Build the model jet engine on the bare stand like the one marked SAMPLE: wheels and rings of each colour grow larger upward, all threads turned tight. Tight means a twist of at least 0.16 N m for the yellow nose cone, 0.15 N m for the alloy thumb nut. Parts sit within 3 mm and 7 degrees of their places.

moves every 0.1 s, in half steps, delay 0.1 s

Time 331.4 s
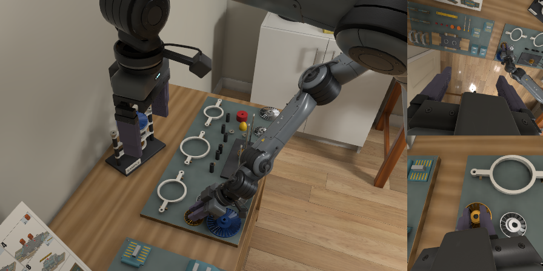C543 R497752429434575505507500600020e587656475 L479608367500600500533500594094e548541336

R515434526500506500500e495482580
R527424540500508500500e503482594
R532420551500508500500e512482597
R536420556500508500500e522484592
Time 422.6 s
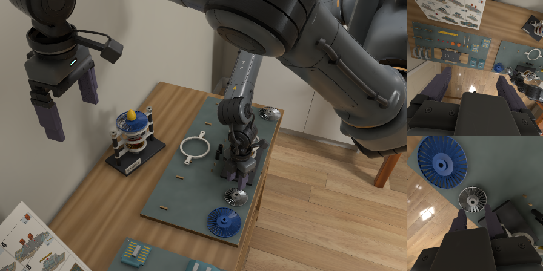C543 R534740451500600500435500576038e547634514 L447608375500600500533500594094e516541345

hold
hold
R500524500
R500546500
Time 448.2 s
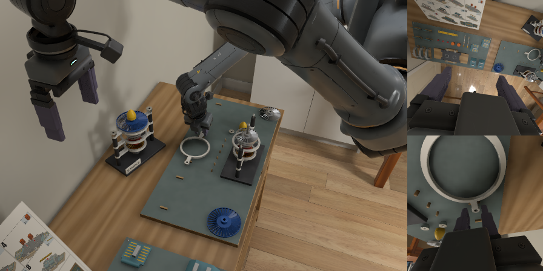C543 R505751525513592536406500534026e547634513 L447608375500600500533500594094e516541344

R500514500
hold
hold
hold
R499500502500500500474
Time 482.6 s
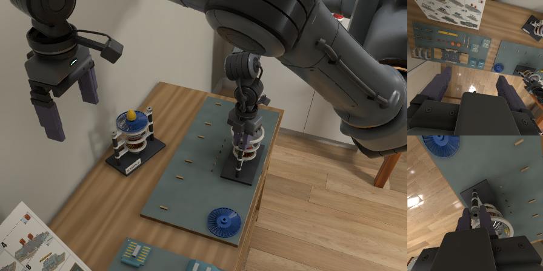C543 R537716471499600500426500568020e556619536 L447608375500600500533500594094e516541344

R500500500500606500500e508516503
R500500500498598499500
R500500500500560500500
R501500503500520500500
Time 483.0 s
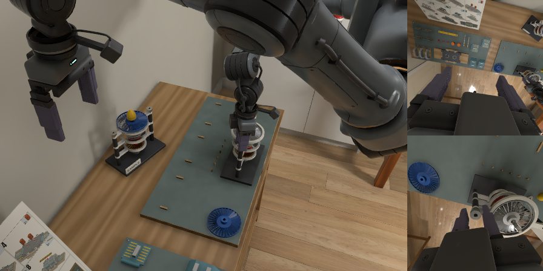C543 R537716471499600500492500600030e557621537 L447608375500600500533500594094e516541344

R500500500
hold
hold
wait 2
R500500500500454500500
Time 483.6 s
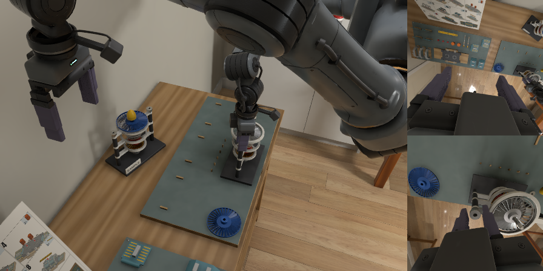C543 R537716471499600500496500600030e557622537 L447608375500600500533500594094e516541344

R500500500500408500500e487478494
R500500500500396500500
R498498499500394500500
R500500500500394500500
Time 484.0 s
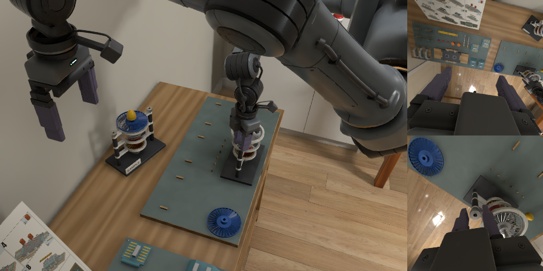C543 R537716471500600500444500583030e556618536 L447608375500600500533500594094e516541344

R500500500502394501500e487480494
R500500500502394501500
R499500497500394500500e486476491
R502500501500394500500
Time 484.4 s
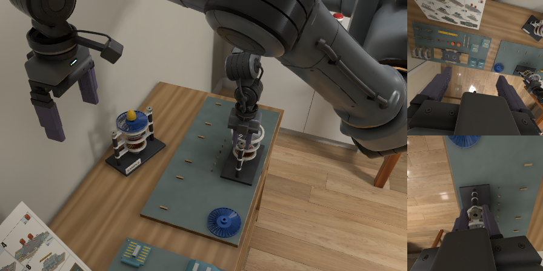C543 R537716471500600500401500515030e553614535 L447608375500600500533500594094e516541344

R500498500500394500500
R500500500500394500500e487474489
R500500500500394500500
R500500500500394500500
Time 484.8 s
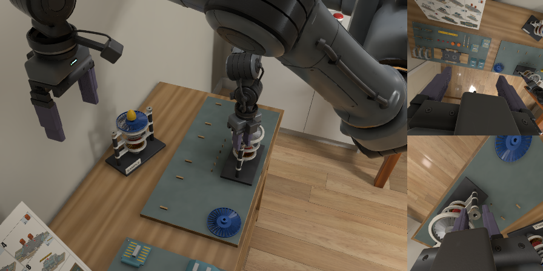C543 R537716471500600500422500438030e550609533 L447608375500600500533500594094e516541344

R500500500500394500500
R500498500500394500500e487472487
R500500500500394500500
R500500500500396500500e493484496
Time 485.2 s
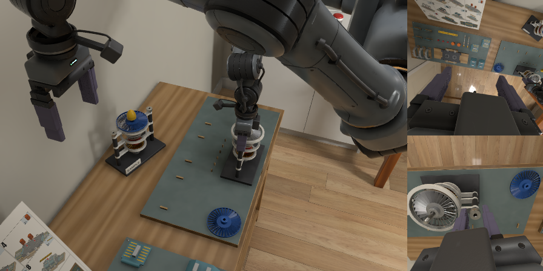C543 R537716471500600500492500400030e548604530 L447608375500600500533500594094e515541344

R500500500500396500500e498496499
R500500500500394500500
R500500500500394500500e501498504
R500500500500394500500
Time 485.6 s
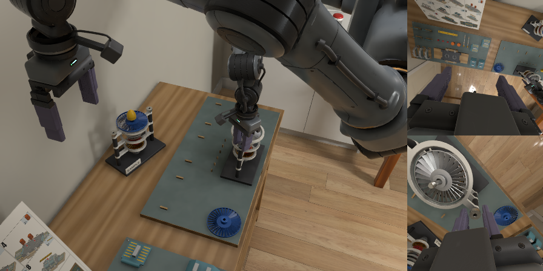C543 R537716471500600500567500426030e546601529 L447608375500600500533500594094e516541345

R500500500500394500500e503504505
R498500499500394500500
R502500501500394500500e501500503
R498500499500394500500e501502503
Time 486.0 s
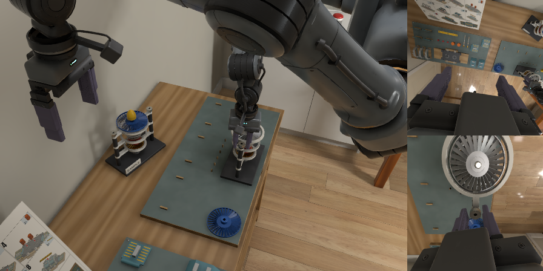C543 R537716471500600500600500499030e546601529 L447609375500600500533500594094e516541345

R499500502500394500470
R500500500500394500500
R500500500500408500500
R500500500500486500500
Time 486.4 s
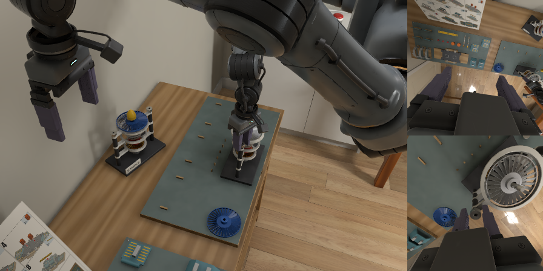C543 R537716471500600500569500573030e545599528 L447608375500600500533500594094e515541344

R500500500500566500500
R501500498500600500500
R501500498500606500500
R501500498500608500500
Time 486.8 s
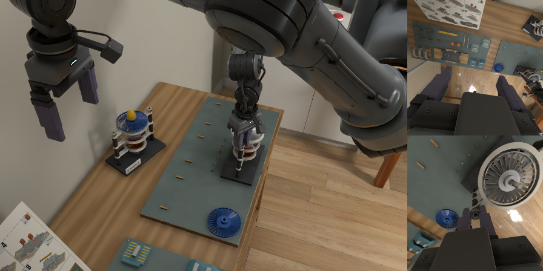C543 R537716472500600501586500551021e546602529 L447608375500600500533500594094e515541344

R501500498500608500500e511524512
R501500498500606500500
R501500498500606500500
R499500497499606502500
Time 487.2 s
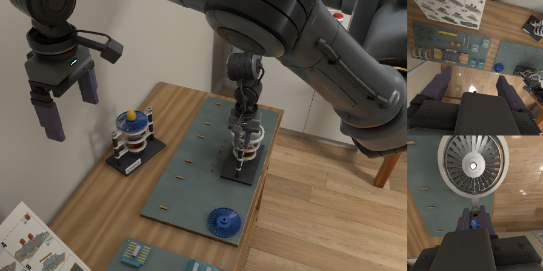C543 R537716472501600501596500471020e549607532 L447608375500600500533500594094e516541344

R498500499499606502500e511520510
R498500499500606500500
R498500499500606500500
R498500499499606502500
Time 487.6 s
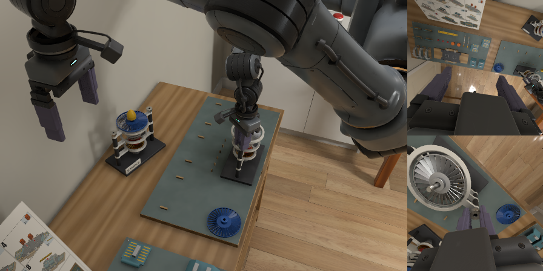C543 R537716471501600500544500410020e552612534 L447608375500600500533500594094e516541345

R498500499499606502500e511518506
R498500499500606500500
R498500499500606500500
R498500499500606500500
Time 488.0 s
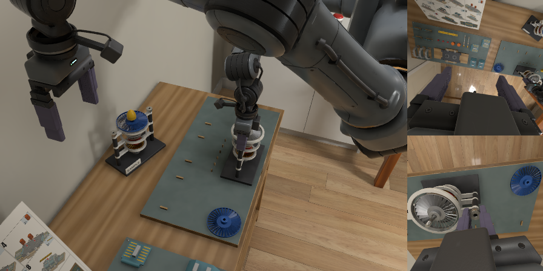C543 R537716471500600500465500406020e554617536 L447608375500600500533500594094e516541344

R498500499500606500500e503504503
R499500502500606500500e497490501
R499500502500606500500
R499500502500606500500e501500503
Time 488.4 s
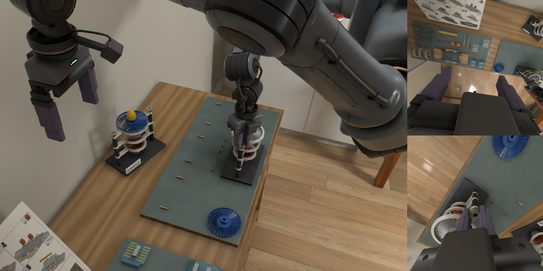C543 R537716471500600500408500462020e555619536 L447608375500600500533500594094e515541344

R499500502500606500500e496490501
R499500502500606500500
R500500500500606500500e502504501
R500500500500606500500e498496499
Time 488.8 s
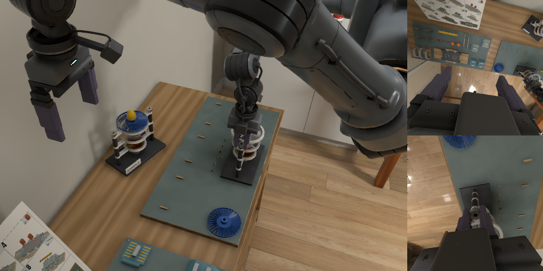C543 R537716471500600500409500542020e556620536 L447608375500600500533500594094e516541345

R500500500500606500510
R500500500500606500500e508514503
R500500500500598500500
R500500500500560500500
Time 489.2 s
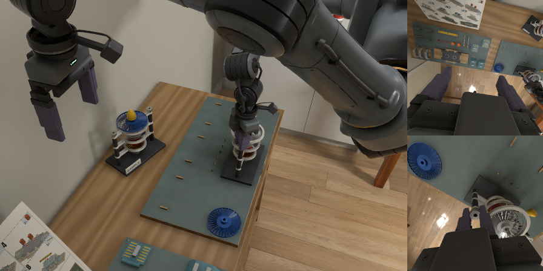C543 R537716471500600500469500595020e556621536 L447608375500600500533500594094e515541344

R500500500500520500500
R500500500
R500500500500500500500
hold
hold
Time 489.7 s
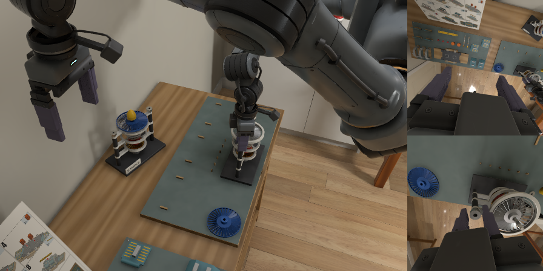C543 R537716471500600500496500600030e557622537 L447608375500600500533500594094e515541344

R500500500500454500500
R500500500500408500500e490480499
R500500500500396500500
R500500500500394500500
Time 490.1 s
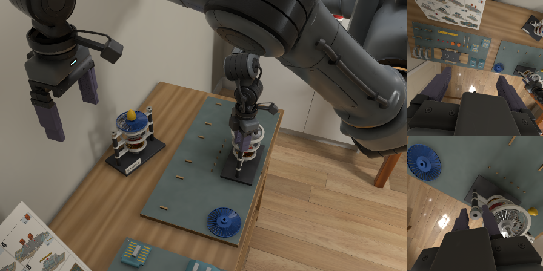C543 R537716471500600500453500588030e556620536 L447608375500600500533500594094e515541344

R502500501500394500500e489476496
R500500500500394500500
R500498500500394500500
R501498498500394500500
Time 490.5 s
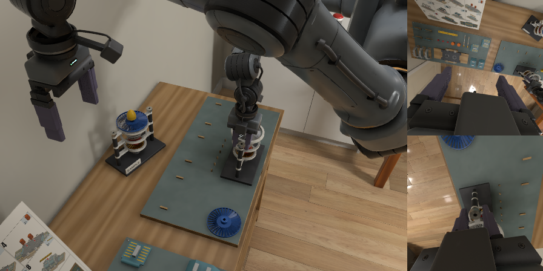C543 R537716471500600500403500525030e554616536 L447608375500600500533500594094e516541345

R500500500500394500500e488476492
R500500500500394500500
R500500500500394500500
R500500500500394500500e487474489
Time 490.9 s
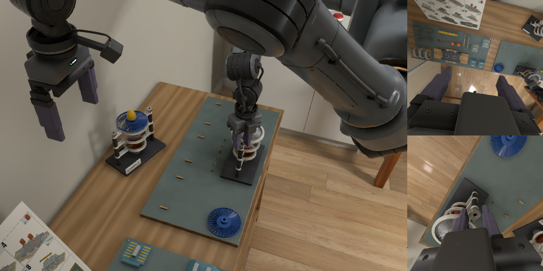C543 R537716471500600500416500446030e551611534 L447608375500600500533500594094e516541344

R500500500500394500500
R500500500500394500500
R500500500500394500500
R500500500500394500500e487474487
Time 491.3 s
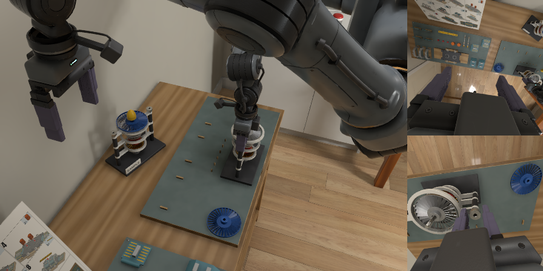C543 R537716471500600500482500402030e548606531 L447608375500600500533500594094e515541344

R500498500500394500500
R500498500500394500500e498494499
R500500500498394499500
R500502500498394499500e503500505
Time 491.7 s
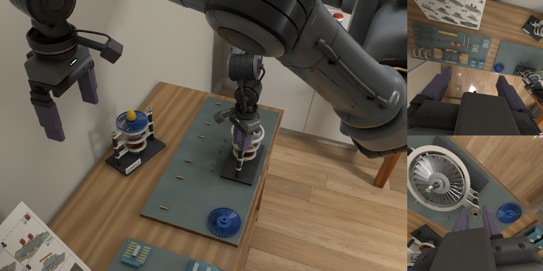C543 R537716471500600500560500420030e546602529 L447608375500600500533500594094e516541345

R498500499499394502500
R500500500500394500500e501504498
R500500500500394500500e501502503
R502500501500396500500e498494499
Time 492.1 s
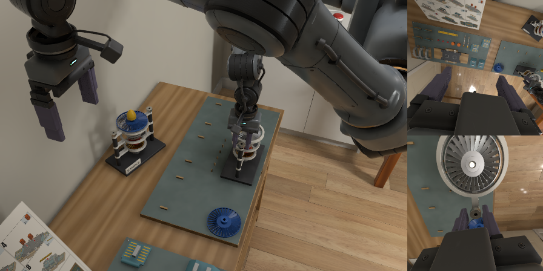C543 R537716471500600500599500489030e546602529 L447608375500600500533500594094e516541344

R500500500500394500500e501504498
R500500500500394500469
R500500500500394500500
R498500499499408502500
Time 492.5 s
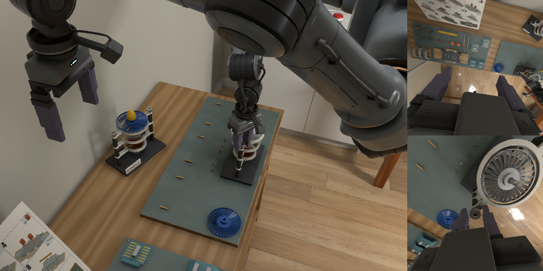C543 R537716471500600500576500565030e546601529 L447608375500600500533500594094e515541344

R500500500500486500500
R500500500500566500500
R500500500500600500500
R500500500500608500500
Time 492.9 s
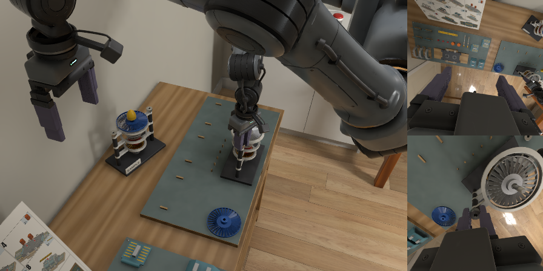C543 R537716471500600500580500560020e546600528 L447608375500600500533500594094e515541344

R500500500500606500500
R500500500500606500500
R500500500500606500500e510520509
R500500500500606500500
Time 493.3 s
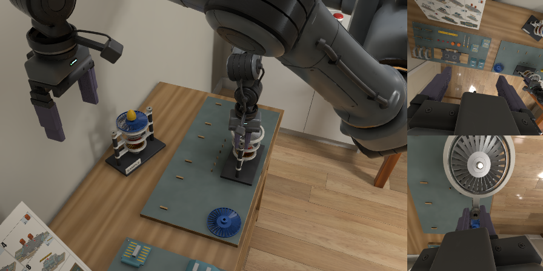C543 R537716471500600500598500481020e549607532 L447608375500600500533500594094e516541344

R500500500500606500500
R500500500500606500500
R500500500500606500500
R500500500500606500500e510518508
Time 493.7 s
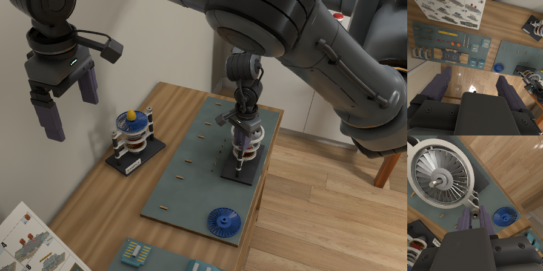C543 R537716471500600500553500415020e551612534 L447608375500600500533500594094e516541344

R500500500500606500500
R500500500500606500500
R500500500500606500500
R500500500500606500500
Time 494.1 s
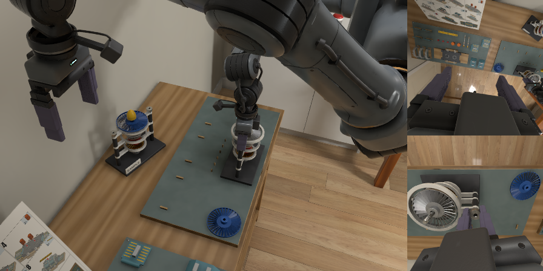C543 R537717471500600500484500401020e554617535 L447608375500600500533500594094e516541344

R500500500500606500500e509514505
R500500500500606500500e498496499
R500500500500606500500e497494501
R500500500500606500500
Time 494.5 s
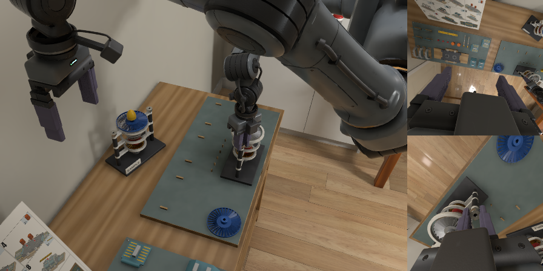C543 R537717471500600500412500453020e556619536 L447608375500600500533500594094e516541344

R500500500500606500500e498496499
R500500500500606500500
R500500500500606500500e505506504
R500500500500606500500e498496499
